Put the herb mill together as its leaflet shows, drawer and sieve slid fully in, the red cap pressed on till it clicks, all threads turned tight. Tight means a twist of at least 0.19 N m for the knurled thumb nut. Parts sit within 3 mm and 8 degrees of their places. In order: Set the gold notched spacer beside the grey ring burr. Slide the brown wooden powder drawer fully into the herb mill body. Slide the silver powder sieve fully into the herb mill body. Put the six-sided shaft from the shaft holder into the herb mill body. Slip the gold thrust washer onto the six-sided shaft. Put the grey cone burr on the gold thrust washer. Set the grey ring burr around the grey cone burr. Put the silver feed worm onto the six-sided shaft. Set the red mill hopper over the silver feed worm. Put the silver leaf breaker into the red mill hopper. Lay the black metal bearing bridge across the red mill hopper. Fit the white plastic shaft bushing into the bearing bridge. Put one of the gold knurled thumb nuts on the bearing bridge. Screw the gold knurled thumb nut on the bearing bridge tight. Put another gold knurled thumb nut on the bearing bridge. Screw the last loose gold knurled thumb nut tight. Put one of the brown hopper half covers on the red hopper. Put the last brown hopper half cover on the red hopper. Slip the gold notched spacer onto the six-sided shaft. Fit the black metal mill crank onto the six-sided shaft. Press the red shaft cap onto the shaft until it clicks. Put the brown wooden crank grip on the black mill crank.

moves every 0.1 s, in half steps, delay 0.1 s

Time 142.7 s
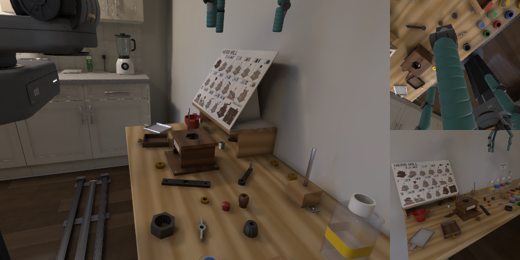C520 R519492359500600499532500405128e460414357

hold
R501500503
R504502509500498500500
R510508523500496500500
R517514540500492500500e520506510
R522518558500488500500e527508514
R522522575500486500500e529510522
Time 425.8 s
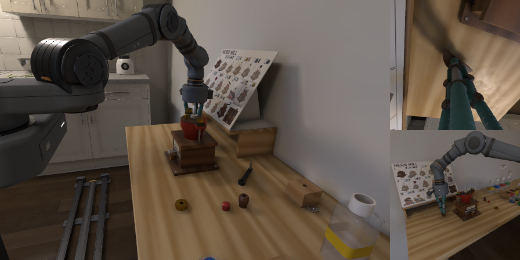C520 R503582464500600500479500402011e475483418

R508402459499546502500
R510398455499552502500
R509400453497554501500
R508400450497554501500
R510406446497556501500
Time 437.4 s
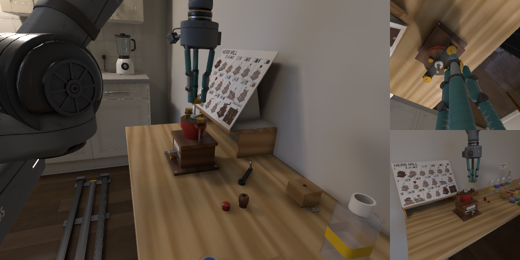C520 R504534411500600499522499402028e477457359

R507500539501488498500
R503500520
hold
hold
hold
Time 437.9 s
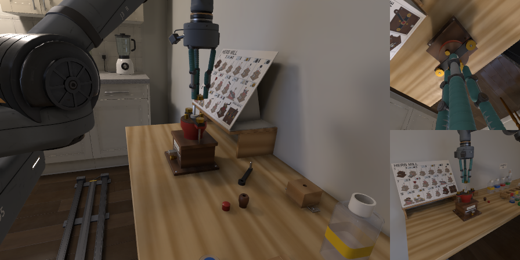C520 R506534421501600500531499405028e478463369

R492510503502500501500
R484522505
R485522503
R491518504
R496516503
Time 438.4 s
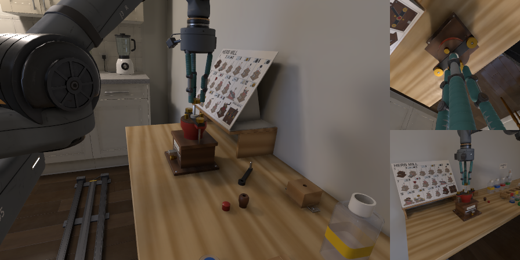C520 R503537422501600500531500405028e477462368

R500514500
hold
R500502500
hold
hold
R500516500499498502500
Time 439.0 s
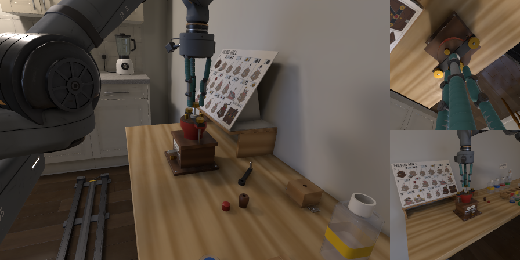C520 R503540422501600501531500405028e477463368

R501534498
R500536500500498500500
R499524502
R498510499
hold
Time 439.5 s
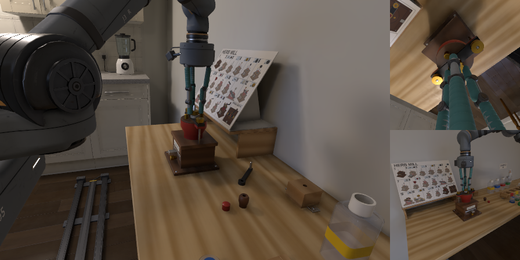C520 R503547422500600500532500405028e478465369

hold
hold
R500500500500500500510
hold
hold
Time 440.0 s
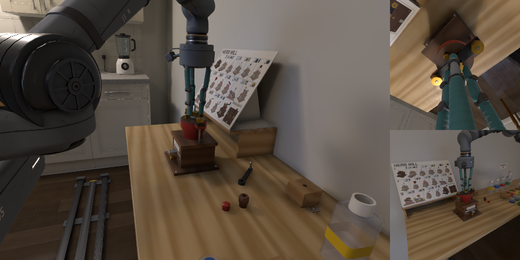C520 R503547422500600500532500405031e478465369

hold
hold
hold
R500476500
R500452500
R500432500
